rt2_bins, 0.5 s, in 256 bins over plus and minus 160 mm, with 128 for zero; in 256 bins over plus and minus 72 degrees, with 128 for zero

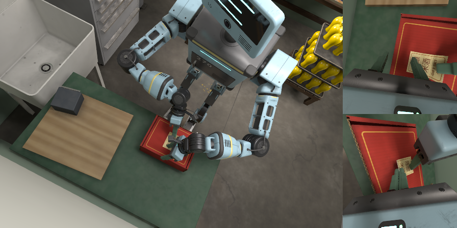R 486 36 138, 52 34 -78, 80 12 58, 0. L 582 53 129, 29 -40 -87, -96 -14 -26, 62. Base. Camera 832 46 1137, -39 -8 -92, -55 82 17

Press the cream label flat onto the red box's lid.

0 128 128 128 128 128 128 222 128 128 128 128 128 128 112 128 128 128
